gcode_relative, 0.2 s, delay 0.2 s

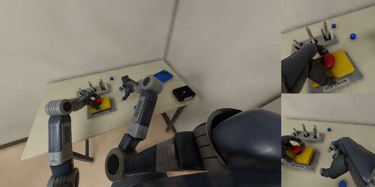R 478 -49 126, 8 58 -81, 99 -14 0, 36, tips 15 12 124, 15 81 126, 6 43 74, -10 40 66, -21 39 60. L 522 105 47, -1 -44 -90, -100 0 1, 70, tips 15 -4 124, 24 -89 125, 6 -89 125, -10 -43 56, -22 -42 51. Base. Head -20 50. Camera 106 -26 562, 60 -22 -77, -34 -94 0

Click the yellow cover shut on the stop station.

T1 G91 G1 X-0.3 Y0.1 Z0.2 A0.0 B0.0 C0.0 S36.3
T2 G91 G1 X-0.1 Y-0.1 Z-0.9 A0.0 B0.0 C0.0 S73.3
T2 M100 (thumb) -1.0 10.7 0.0
T2 M100 (index) -0.1 -6.2 0.0
T2 M100 (middle) 0.0 -6.2 0.1
